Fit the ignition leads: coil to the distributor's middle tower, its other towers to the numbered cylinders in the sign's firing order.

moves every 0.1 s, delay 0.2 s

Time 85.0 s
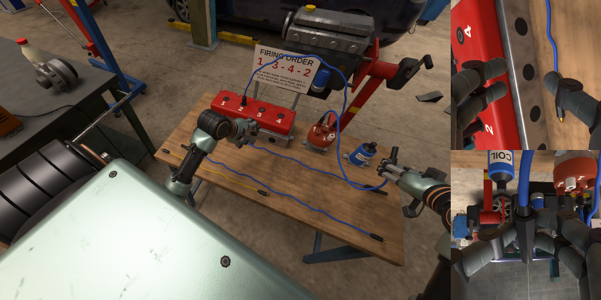C555 R619616315520557580403500524014t500484645i512515646m488514646e578626209 L524637362555572542451569446032t500525646i512476647m488476646e448631281

B477552553
B475557559
B475556559
B478550553
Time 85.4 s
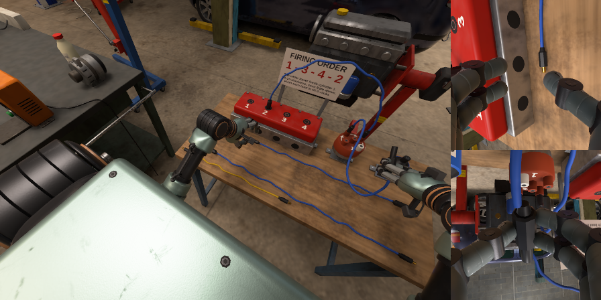C555 R618616315519557580403500524014t500484645i512515646m488514646e573626212 L522637362555572542451569446032t500525646i512476647m488476646e441631281

B481542545
B488528530
B494514516
hold
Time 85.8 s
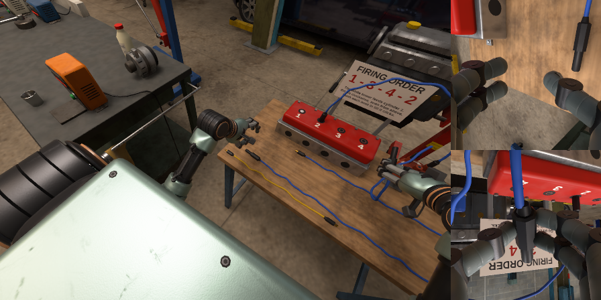C555 R620615315520557579403501524014t500484645i512515646m488514646e578626210 L524637362556572542452569446032t500525646i512476647m488476646e447631280

hold
Ri500478489m500482492
hold
hold
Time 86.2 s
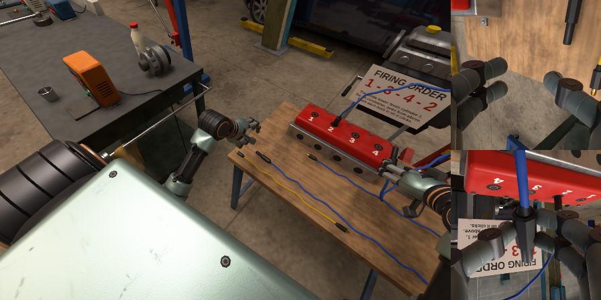C555 R620615315520557579403500524014t500484645i512515646m488514646e580626209 L525637362556572542451569446032t500525646i512476647m488476646e450631280

hold
L499499499
hold
hold
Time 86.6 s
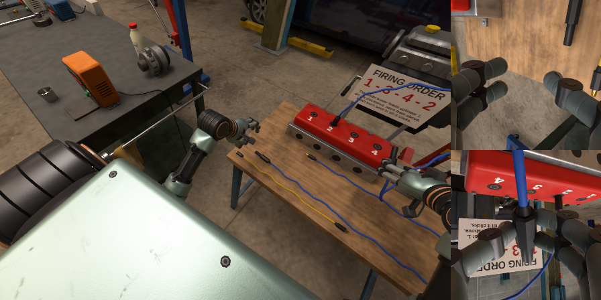C555 R620615315520557580403500524014t500484645i512515646m488514646e579626209 L524637362555572542451569446032t500525646i512476647m488476646e449631281

hold
hold
R505498503502502497500
R513498507504504494500
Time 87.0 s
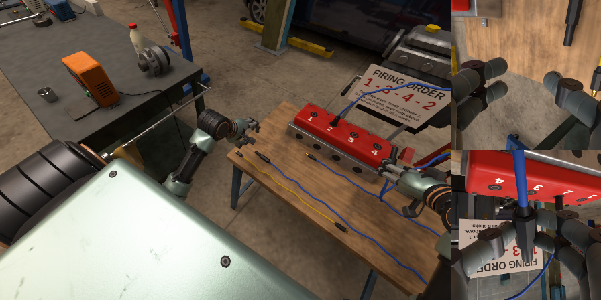C555 R619616315520557580403500524014t500484645i512515646m488514646e579626209 L524637362555572542451569446032t500525646i512476647m488476646e448631281

R521500508505507490500
R527502507506510486500
R532506502504512481500
R534508497502513478500t500526486i500477488m500480491
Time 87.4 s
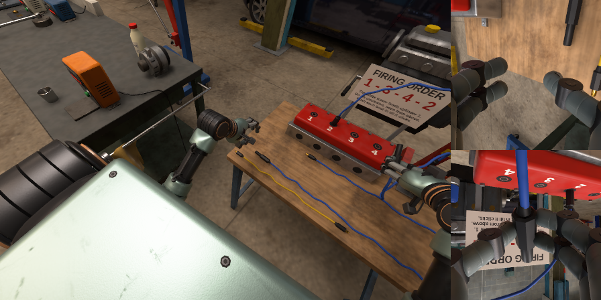C555 R625615317528552581405506529014t500484645i512515646m488514646e577627210 L524637362555572542451569446032t500525646i512476647m488476646e449631281

R533509492499512475500t500530484i500474487m500478490
R530509490496510473500t500533481i500472485m500475488
R526507489493509472500t500534479i500470484m500474487
R522505489491507471500
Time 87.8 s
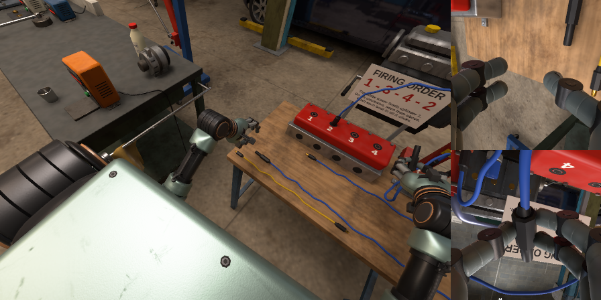C555 R639618317554537575416532545014t500484645i512515646m488514646e570629210 L524637362555572542451569446032t500525646i512476647m488476646e449631281

R517502490489505470500
R514500492487503468500t500529484i500474487m500477490
R509496496487501468500t500524488i500478490m500482492
R505493500486499468500
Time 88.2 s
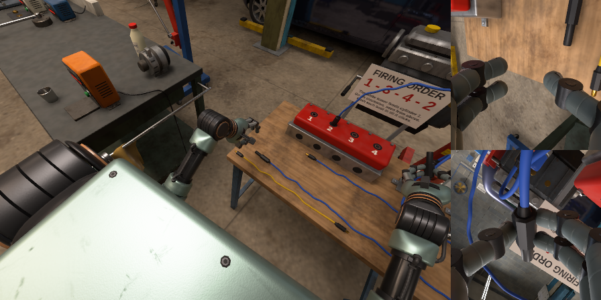C555 R648620313571522567437563546013t500484644i512515646m488514646e565630209 L524637362555572542451569446032t500525646i512476647m488476646e449631281

R500492504484496468500
R497491507484495469500
R494490511484493469500
R491489514484492470500
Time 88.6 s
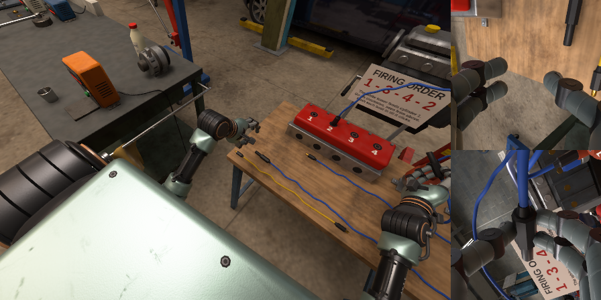C555 R652618313576499565477593528014t500484644i512515646m488514646e564630209 L524637362555572542451569446032t500525646i512476647m488476646e449631281

R489490517483491470500t500526486i500477489m500480491
R488492519483491471500t500530483i500474487m500477489
R487493520483490472500t500533480i500472485m500475487
R486495520482489473500t500534479i500471484m500473486
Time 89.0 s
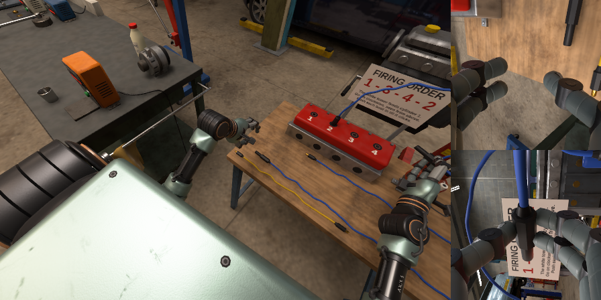C555 R649615317567487573512599507014t500484644i512515646m488514646e566630209 L524637362555572542451569446032t500525646i512476647m488476646e449631281

R487498520482489473500
R488500520481489474500
R490501520480489475500
R493504519479490475500
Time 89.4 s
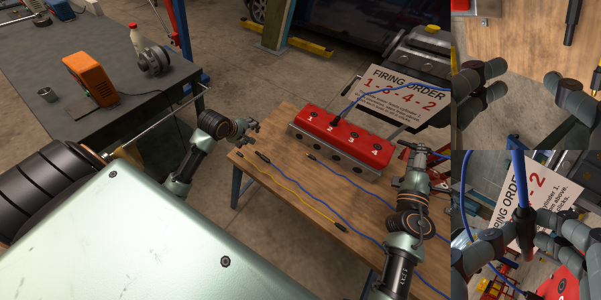C555 R643613327547484587554583486013t500484644i512515646m488514646e570629211 L524637362555572542451569446032t500525646i512476647m488476646e449631281

R496505518479490475500
R499505517479490476500t500532481i500472485m500475487
R504505515478491477500
R508506515477492478500t500529484i500474487m500477489
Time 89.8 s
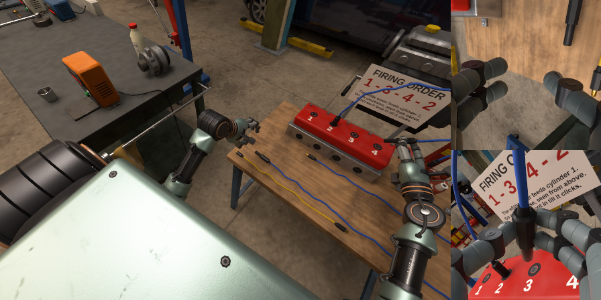C555 R639615335532495595579557477013t500484644i512515646m488514646e576626215 L524637362555572542451569446032t500525646i512476647m488476646e449631281

R511506515479493480500t500532481i500472485m500475487
R513506516481494483500t500534479i500471484m500473486
R512507518485495487500
R509508517491496492500
